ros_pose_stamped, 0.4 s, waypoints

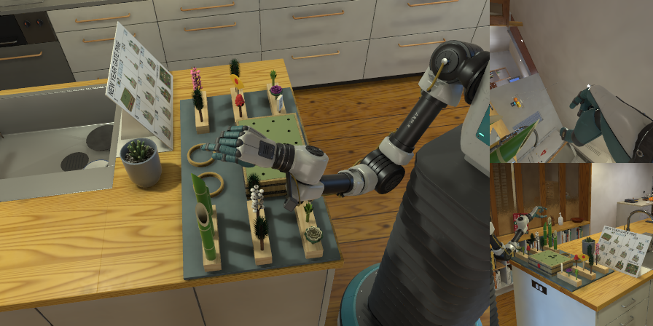R 617 -309 359, 66 -73 -19, 44 17 88, 28, tips 15 17 124, 16 76 125, 6 43 75, -10 40 66, -21 39 60. Base. Camera 869 323 1054, -31 -60 -74, -85 52 -6
pose: {position: {x: 0.6174, y: -0.3090, z: 0.3588}, orientation: {x: 0.638, y: 0.433, z: 0.088, w: 0.631}}
gripper: {position: 0.0276}
thumb: {thumb_x: 0.0152, thumb_y: 0.0172, thumb_z: 0.1243}
index: {index_x: 0.0156, index_y: 0.0761, index_z: 0.1251}
middle: {middle_x: 0.0059, middle_y: 0.0434, middle_z: 0.0745}
ring: {ring_x: -0.0101, ring_y: 0.0400, ring_z: 0.0665}
little: {little_x: -0.0209, little_y: 0.0390, little_z: 0.0598}
base: {forward: 0.0000, left: 0.0000, turn_left: 0.000}

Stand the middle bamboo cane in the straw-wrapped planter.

pose: {position: {x: 0.6531, y: -0.2830, z: 0.3193}, orientation: {x: 0.815, y: 0.310, z: 0.267, w: 0.410}}
gripper: {position: 0.0274}
thumb: {thumb_x: 0.0151, thumb_y: 0.0174, thumb_z: 0.1243}
index: {index_x: 0.0155, index_y: 0.0763, index_z: 0.1251}
middle: {middle_x: 0.0059, middle_y: 0.0435, middle_z: 0.0750}
ring: {ring_x: -0.0102, ring_y: 0.0400, ring_z: 0.0668}
little: {little_x: -0.0206, little_y: 0.0391, little_z: 0.0598}
